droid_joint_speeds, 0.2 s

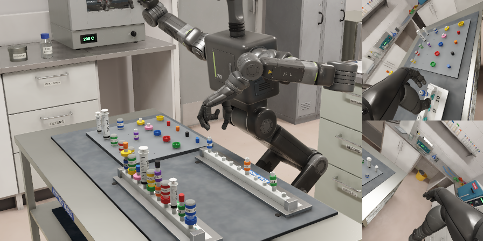R joints 147 65 -77 89 -84 115 -154, 369 -395 1273, 0 0 -100, 100 0 0, 96, tips 15 -12 123, 21 106 124, 4 106 125, -13 107 122, -28 104 102. L joints 56 97 -37 117 108 -63 -18, 395 384 975, 3 4 -100, -78 62 0, 36, tips 15 -21 124, 24 -73 125, 7 -72 125, -10 -40 66, -22 -39 60. Torso joints 215. Base. Camera 1241 1654 1534, -46 -82 -33, -87 50 -2

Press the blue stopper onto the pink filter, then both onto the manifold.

[0.00, 0.00, 0.00, 0.00, 0.00, 0.00, 0.00, 0.00, 0.000, 0.000, 0.000, 0.000, 0.000, 0.000, 0.000, 0.000, 0.000, 0.000, 0.000, 0.000, 0.000, 0.000, 0.000, -0.05, -0.43, 0.08, 0.36, -0.22, -0.09, 0.24, 0.62, 0.000, 0.000, 0.000, 0.000, 0.000, 0.000, 0.000, 0.000, 0.000, 0.000, 0.000, 0.000, 0.000, 0.000, 0.000, 0.000, 0.000, 0.000, 0.00]
